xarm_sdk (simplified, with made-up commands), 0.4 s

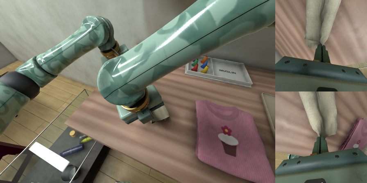R 382 -5 66, 17 -31 -93, 45 -82 36, 2. L 584 113 65, 17 -31 -93, -46 81 -36, 2. Base. Head 8 50. Camera 211 11 397, 63 9 -77, 13 -99 0
right.set_servo_cartesian([382.5, -4.8, 66.1, 159.1, 0.0, 28.8])
right.set_gripper_position(16)
left.set_servo_cartesian([584.2, 112.7, 65.2, -159.0, -0.2, -150.5])
left.set_gripper_position(18)
base.move(0.0, 0.0, 0.0)
head.move(7.7, 50.2)

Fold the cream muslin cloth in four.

right.set_servo_cartesian([363.1, 29.1, 36.0, 156.9, -0.3, 28.8])
right.set_gripper_position(35)
left.set_servo_cartesian([564.7, 146.8, 35.7, -156.4, -0.2, -150.5])
left.set_gripper_position(36)
base.move(0.0, 0.1, 0.0)
head.move(7.6, 50.2)
